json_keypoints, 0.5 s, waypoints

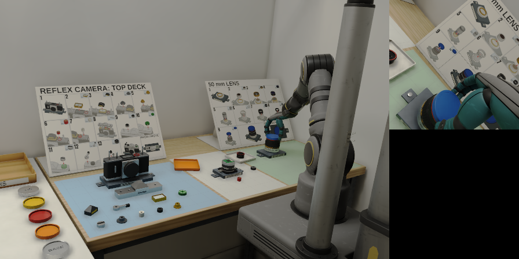R 519 -278 79, 1 0 -100, 100 6 1, 50, tips 12 7 105, 18 69 105, 3 68 105. Base. Camera -487 790 499, 80 -54 -28, -55 -84 6
{"arm": {"points": [517.5, -278.4, 198.7, 483.8, -280.2, 78.4, 553.3, -276.1, 79.0], "thumb": [12.1, 6.6, 104.6], "index": [17.6, 69.2, 105.3], "middle": [2.9, 68.4, 104.7]}, "base": [0.0, 0.0, 0.000]}

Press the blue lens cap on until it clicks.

{"arm": {"points": [518.5, -278.2, 201.0, 490.5, -279.4, 81.1, 546.4, -277.0, 81.0], "thumb": [12.4, 7.7, 104.7], "index": [17.7, 68.3, 105.3], "middle": [2.9, 67.6, 104.9]}}
